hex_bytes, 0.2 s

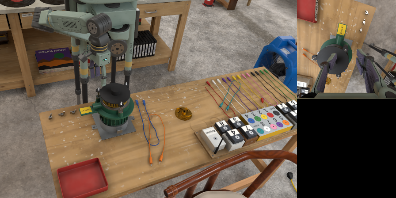R -115 735 875, 0 100 0, -63 0 78, 57. Base. Camera 998, 9 69 72, 99 -13 0

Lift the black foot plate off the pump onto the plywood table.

68A64B848800800800876800800800
